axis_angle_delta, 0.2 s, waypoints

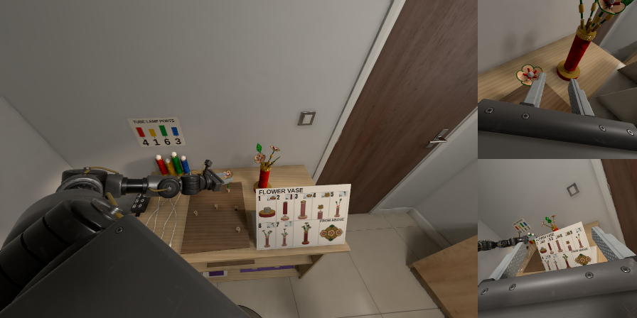R 500 -427 453, 53 85 -7, 79 -52 -33, 110. L 540 385 216, 86 -23 -46, -26 -97 0, 39. Base. Head 33 41. Camera 121 45 808, 63 41 -66, 54 -84 0

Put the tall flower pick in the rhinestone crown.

right position: 0.0 0.0 0.0
left position: -1.8 4.2 -4.0; rotation: 0.21 0.97 -0.07 7.1
base: 0.0 0.0 0.0
head: -0.1 0.0
